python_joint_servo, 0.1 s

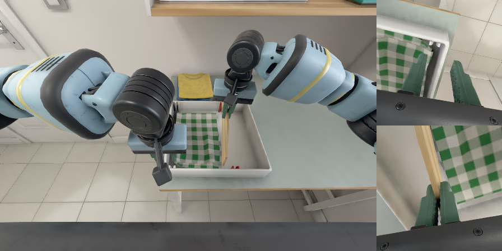R joints 110 29 -75 95 83 -101 73, 527 -130 918, -1 0 -100, 15 99 -1, 6. L joints 119 25 -85 127 89 -95 102, 365 60 929, 7 0 -100, 0 100 0, 34. Torso joints 382. Base. Head 0 52. Camera 199 0 1277, 61 0 -79, 0 -100 0
right.servo_j([1.915, 0.510, -1.317, 1.664, 1.453, -1.765, 1.280])
right.gripper.move(0.006)
left.servo_j([2.069, 0.437, -1.485, 2.209, 1.548, -1.655, 1.774])
left.gripper.move(0.034)
torso.move(0.382)
base.move(0.000, 0.000, 0.000)
head.move(0.000, 0.909)

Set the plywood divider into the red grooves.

right.servo_j([1.936, 0.531, -1.300, 1.674, 1.477, -1.788, 1.203])
right.gripper.move(0.000)
